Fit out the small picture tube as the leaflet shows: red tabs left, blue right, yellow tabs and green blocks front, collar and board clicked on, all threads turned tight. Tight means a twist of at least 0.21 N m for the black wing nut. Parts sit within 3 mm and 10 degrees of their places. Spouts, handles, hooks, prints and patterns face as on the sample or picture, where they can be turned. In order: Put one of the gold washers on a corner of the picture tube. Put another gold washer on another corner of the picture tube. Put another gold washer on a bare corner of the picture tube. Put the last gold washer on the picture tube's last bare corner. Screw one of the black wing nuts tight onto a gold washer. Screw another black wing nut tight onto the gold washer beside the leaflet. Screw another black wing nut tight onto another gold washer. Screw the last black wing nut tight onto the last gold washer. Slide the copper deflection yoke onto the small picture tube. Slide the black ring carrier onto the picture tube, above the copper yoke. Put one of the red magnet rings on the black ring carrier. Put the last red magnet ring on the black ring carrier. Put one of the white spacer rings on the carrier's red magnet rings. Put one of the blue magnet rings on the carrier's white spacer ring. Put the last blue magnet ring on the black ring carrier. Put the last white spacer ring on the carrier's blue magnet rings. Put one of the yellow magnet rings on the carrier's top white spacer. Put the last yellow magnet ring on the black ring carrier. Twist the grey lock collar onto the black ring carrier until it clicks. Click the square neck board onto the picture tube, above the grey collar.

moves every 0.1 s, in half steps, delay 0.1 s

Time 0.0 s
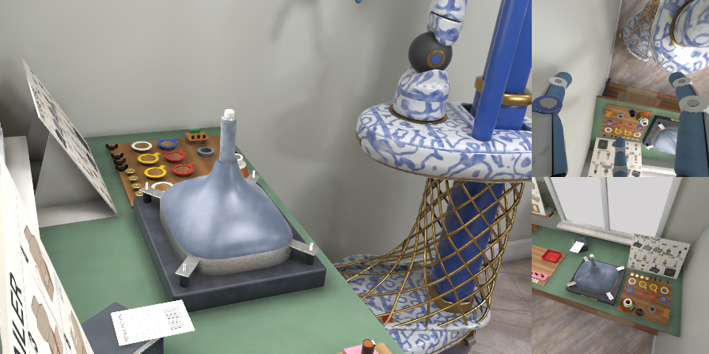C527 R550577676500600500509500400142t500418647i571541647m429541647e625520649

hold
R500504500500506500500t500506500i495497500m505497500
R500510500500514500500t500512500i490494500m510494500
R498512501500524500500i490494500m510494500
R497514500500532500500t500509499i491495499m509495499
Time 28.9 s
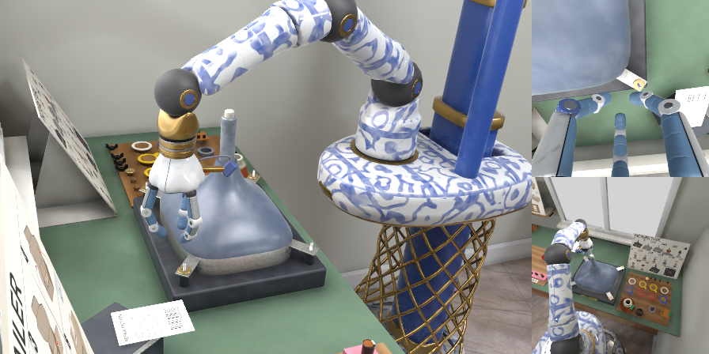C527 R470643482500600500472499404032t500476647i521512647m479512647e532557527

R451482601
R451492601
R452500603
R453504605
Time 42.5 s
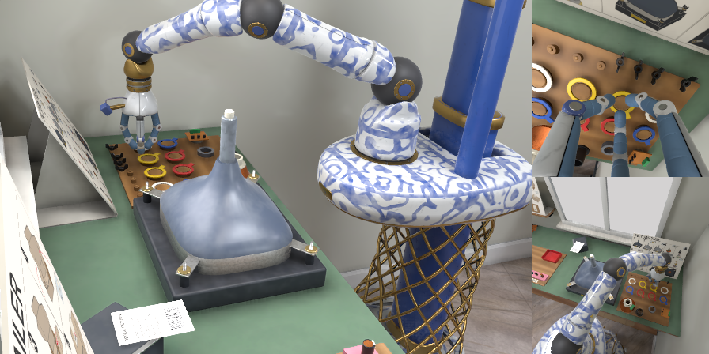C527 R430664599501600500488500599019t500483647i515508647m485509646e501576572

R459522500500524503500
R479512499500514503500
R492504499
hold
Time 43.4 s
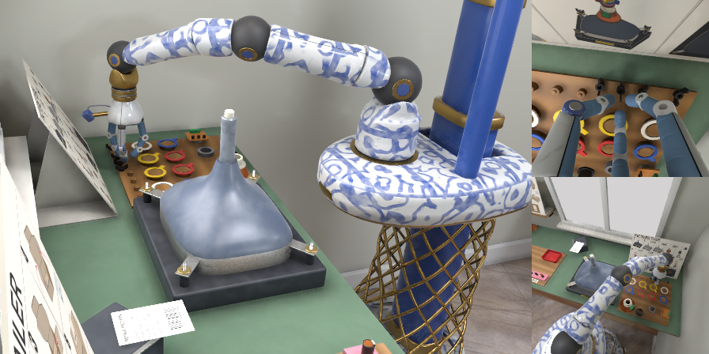C527 R424671600500600500500500600017t500484647i514508647m485508646e498587576

Rt500505500i495497500m504498500
Rt500505500i495497500m504498500
Rt500505500m504498500
Rt500505500i495497500m504498500
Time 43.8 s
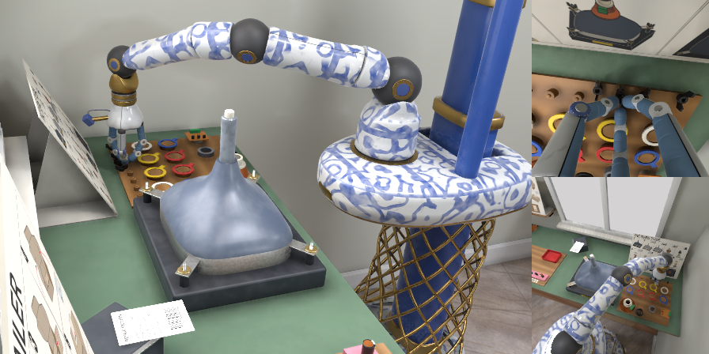C527 R424672600500600500500500600006t500490647i509505647m490506647e498587576

Rt500500499i499499499m504498500
Rm504497500
R502490499t500503499i497497499m501499500
R503476500t500508497i492495496m505497496
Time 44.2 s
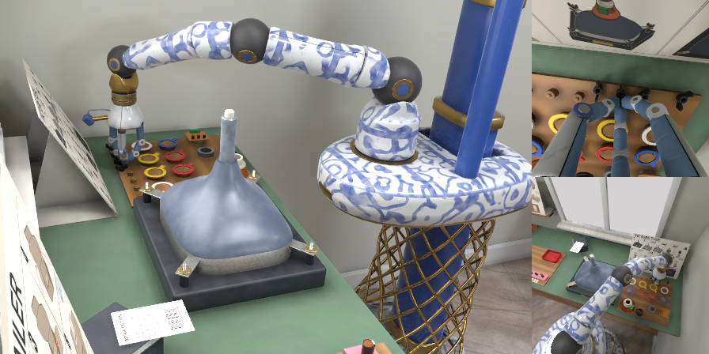C527 R424672600500600500500500600003t500490647i509505647m494504647e498586575

R507462497500496500500t500512495i487493493m509495493
R518456493500492500500t500513493i484491490m513493491
R539452484500488500500i485490490m511493492
R560450475500486500500t500508496i489492493m507496496
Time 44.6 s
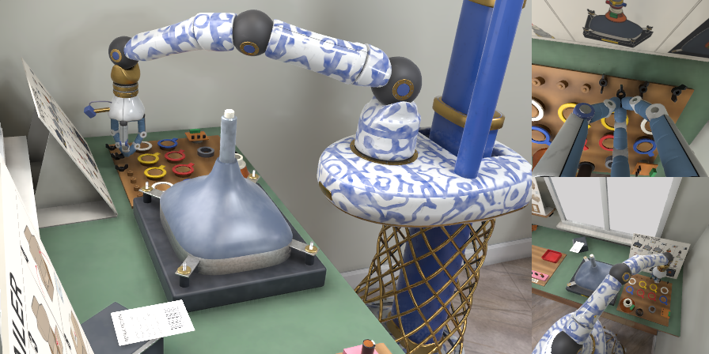C527 R427664599499600500496500600000t500493646i507506647m495503645e501576572

R579458467502486499500i489491493e547408447
R591466463500486497500t500509496i488490492m509495495e555412448
R595472462500484497500t500511495i486490491m510494494
R595476462502484499500t500511494i486489490m511494493
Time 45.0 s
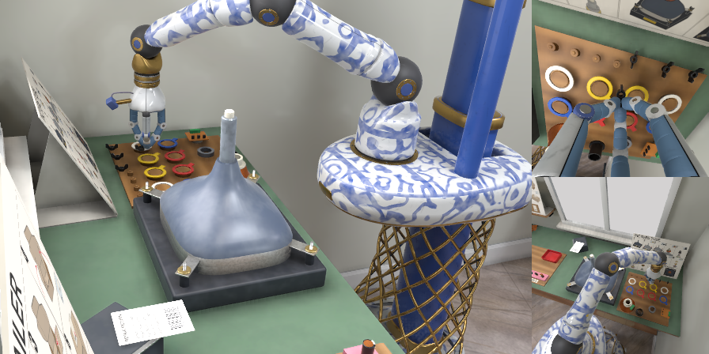C527 R444656591499600500485500599000t500493647i507505647m495503645e513557562

R597478461502484499500
R597478461500486497500
R597478461500486497500t500511494
R595480462500486497500
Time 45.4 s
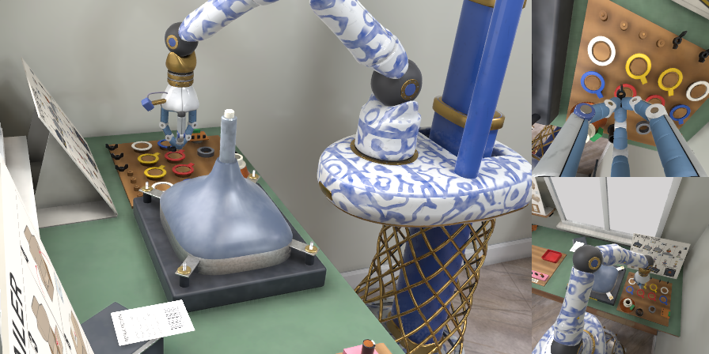C527 R465652583499600500474500597000t500493647i507505647m495503645e528541557

R597482461500484497500
R597482461500484497500
R597482461502486499500
R595484459502486499500
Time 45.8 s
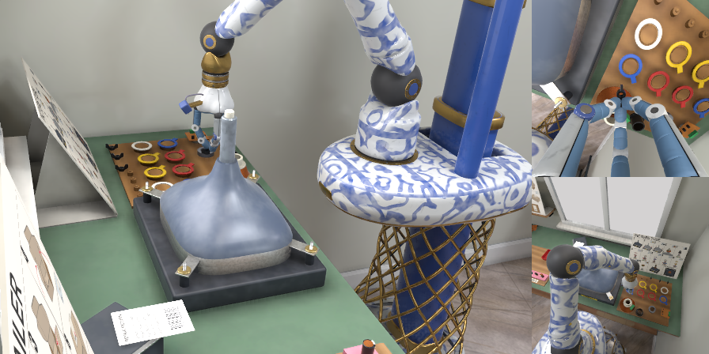C527 R486649574499600500463500593000t500493647i507505647m495503645e545530557

R592486461499484498500
R585490465499484498500
R564498474500488497500
R540506483500492497500
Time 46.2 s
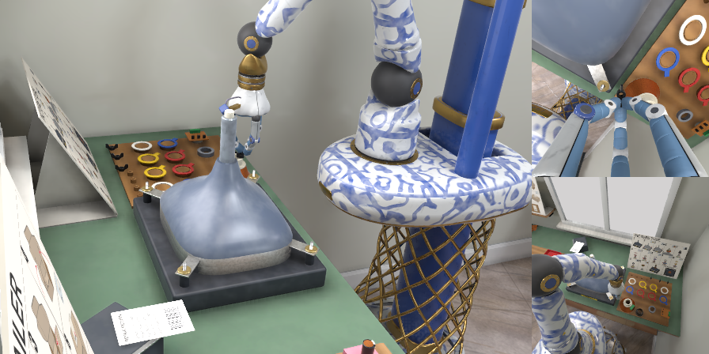C527 R504647567499600500453500588000t500493647i507505647m495503645e560524562

R517506492t500508496i490491493m506497497
R503502497500498500500
hold
Ri490490493m507496496
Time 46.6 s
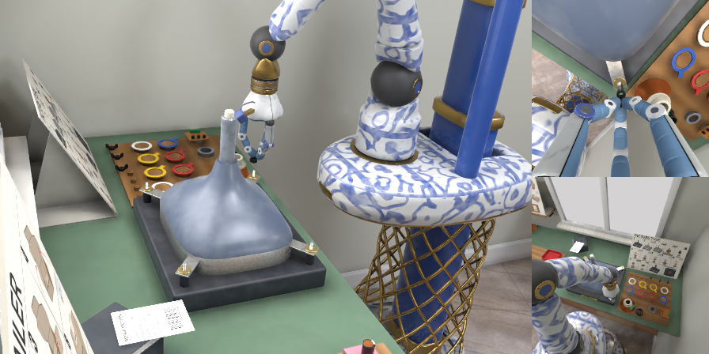C527 R508648565499600500450500587000t500493647i507505647m495503646e561523563

R500502500
R503510500500500503500
R503520500498500507500
R503522500498500510500
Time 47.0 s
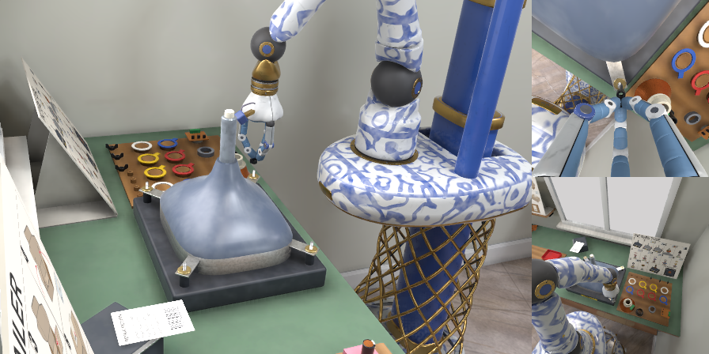C527 R508649565498600500450499587000t500493647i507505647m495503646e560524562

R503520500498500510500
R502512499
R500506500
hold
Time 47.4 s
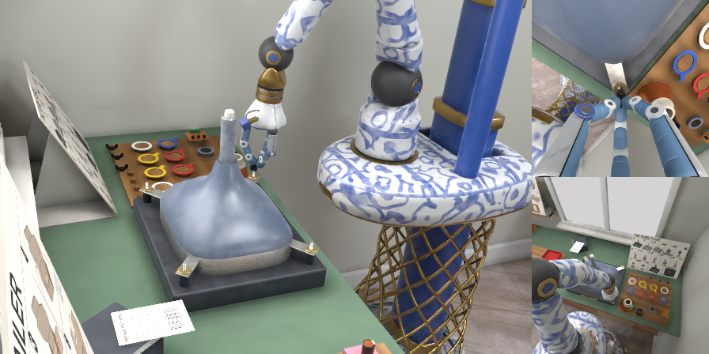C527 R508653565493600498450498587000t500493647i507505647m495503646e559524562

R502502499
R503500500
R503500503
R500500503
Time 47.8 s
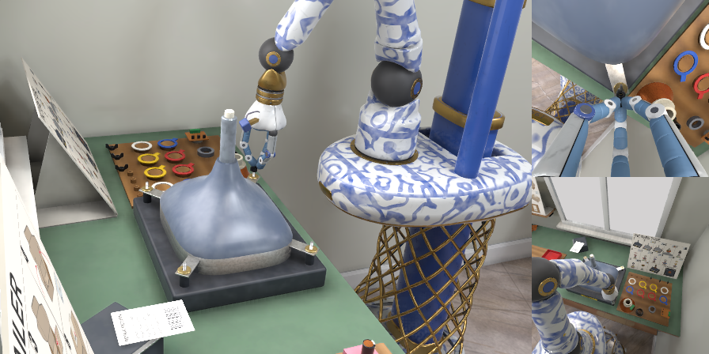C527 R509653565493600498450498587000t500493647i507505647m495503646e559524562

R497502503
R498504501t500509495i488490492
R500506500t500510495
R502510499
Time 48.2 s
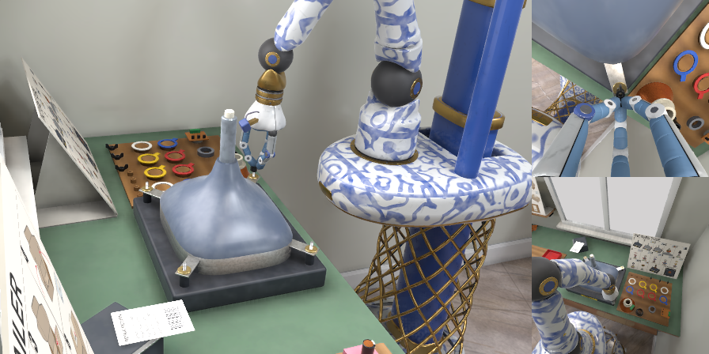C527 R508654565493600498450498587000t500493647i507505647m495503646e558524562

R500512500t500510494
R500508500i487490491m507496495
Rt500511494
Rt500512494i486489490m509495495
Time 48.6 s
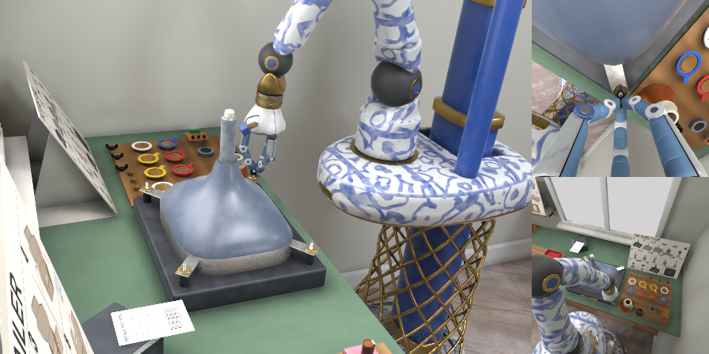C527 R508655565493600498450498587000t500493646i507505647m495503645e556525561

Ri485489490m509495495
R500502500502502499500t500509495i489491492m507496496
R500502503502514493500t500503499i496497498m502499499
R499504506501526486500t500499500i501500500m499500500
R500504510501528489500t500499500i501501500m498501500
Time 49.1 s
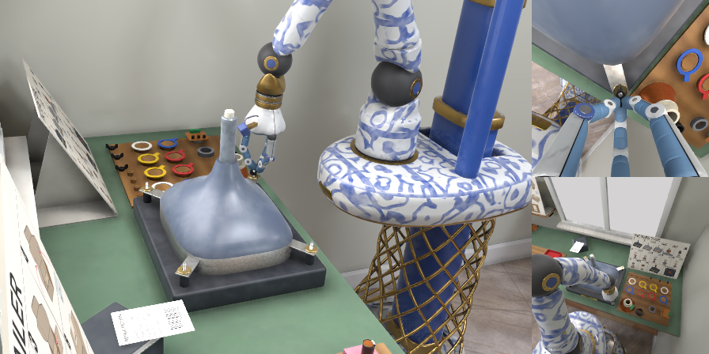C527 R508655565496600499456499590000t500492647i508504647m495503645e555526559

R504504515501524494500t500499499i501502500m498501500
R505500519502514499500t500499499i502502500m497502500
R505500522500506500500t500496499i505503500m494503501
R496500524t500489499i509505499m489506501
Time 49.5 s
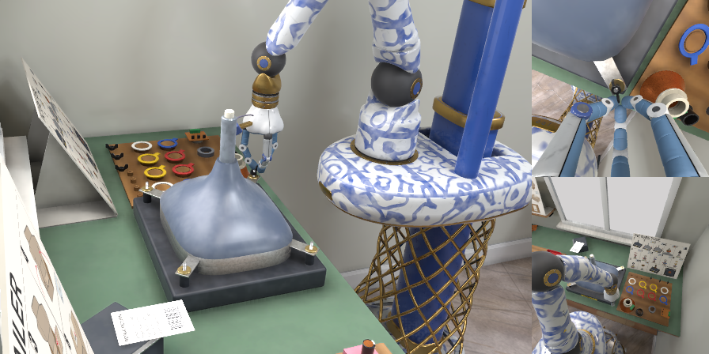C527 R509656568500600500469500595004t500489647i510506647m493504645e553526559

R487500526t500485500i513507499m485509501
R479498519t500487500i512506500m487508501
R475500510i508504500
R473500501t500495500
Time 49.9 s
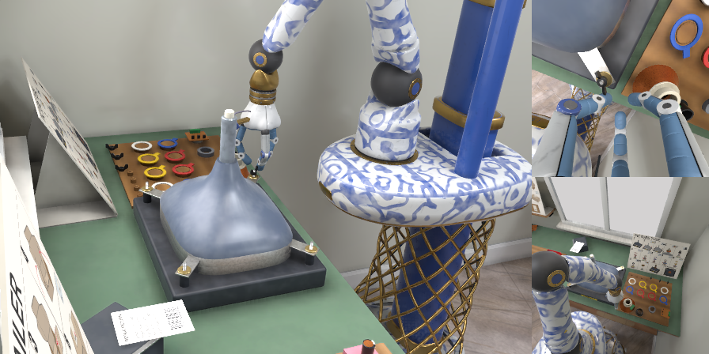C527 R507656573500600499469501595034t500475646i522513647m479512646e550527559

R467500494m498501500
hold
R497502497t500495502
R520498499t500499501
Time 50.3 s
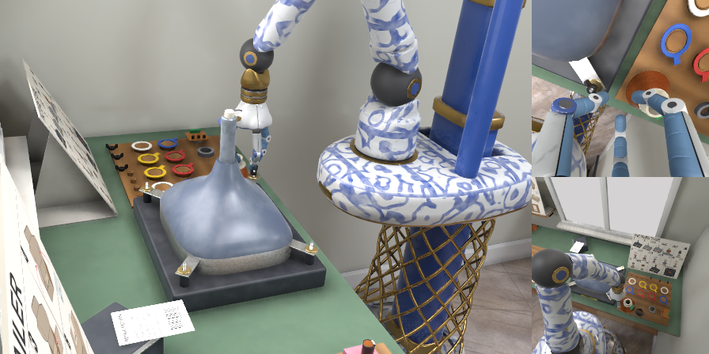C527 R503656572500600500469500595039t500472646i524514647m476514647e549528558

R533498494
R531500478
R515500465t500499500
R494502461
